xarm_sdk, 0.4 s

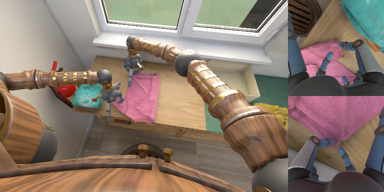R 746 199 878, 0 6 -100, 0 100 6, 30, tips 0 -25 179, 146 0 158, 0 25 179, -144 0 160. L 463 279 879, 0 0 -100, 0 100 0, 36, tips 0 28 179, 146 0 158, 0 -28 179, -145 0 159. Base. Camera 102 14 1705, 46 7 -88, 15 -99 0
right.set_servo_cartesian([745.7, 199.4, 878.2, 176.8, -0.2, 179.8])
right.set_gripper_position(132)
right.move_thumb(0.0, -24.8, 178.9)
right.move_index(145.8, -0.2, 157.6)
right.move_middle(0.2, 25.0, 179.3)
right.move_ring(-143.7, -0.1, 159.7)
left.set_servo_cartesian([463.3, 279.0, 878.9, 179.9, 0.0, 179.8])
left.set_gripper_position(156)
left.move_thumb(0.0, 27.9, 179.4)
left.move_index(145.6, -0.2, 157.7)
left.move_middle(0.2, -27.6, 179.1)
left.move_ring(-144.6, 0.0, 159.0)
base.move(0.0, 0.0, 0.0)

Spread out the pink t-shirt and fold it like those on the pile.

right.set_servo_cartesian([748.0, 201.5, 857.5, 177.9, -0.1, 179.8])
right.set_gripper_position(133)
right.move_thumb(0.0, -25.8, 179.0)
right.move_index(145.7, -0.2, 157.7)
right.move_ring(-146.9, -0.1, 156.5)
left.set_servo_cartesian([462.5, 279.6, 858.0, 179.8, 0.1, 179.8])
left.set_gripper_position(155)
left.move_index(145.9, -0.2, 157.4)
left.move_middle(0.2, -27.7, 179.1)
left.move_ring(-146.3, 0.0, 157.9)
base.move(0.0, 0.2, 0.0)
